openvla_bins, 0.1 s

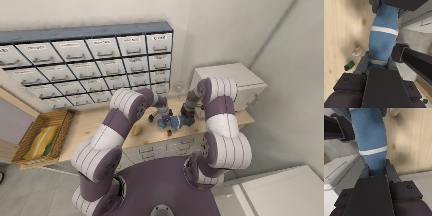R 164 77 781, -7 63 77, -19 -77 61, 44. L 44 94 765, 24 57 79, 20 76 -61, 48. Base. Head -11 52. Camera 829, 0 -62 -78

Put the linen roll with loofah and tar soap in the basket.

128 128 128 128 128 128 111 128 128 128 128 128 128 122 128 129 128 128 128
